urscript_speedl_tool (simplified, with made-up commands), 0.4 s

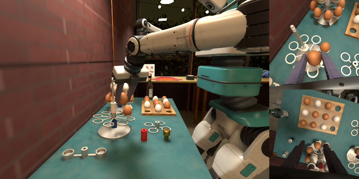R 47 31 978, 0 100 0, 0 0 -100, 56. L -53 168 599, -26 82 51, 88 -1 47, 43. Base. Camera 339, 0 21 98, 100 1 0

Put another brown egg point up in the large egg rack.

right: speedl(in_tool([0.000, 0.000, 0.000, 0.00, 0.00, 0.00]), a=5)
right: rq_move(143)
left: speedl(in_tool([-0.018, -0.199, 0.047, -0.18, 0.00, 0.26]), a=5)
left: rq_move(175)
set_base([0.000, 0.000, 0.000])
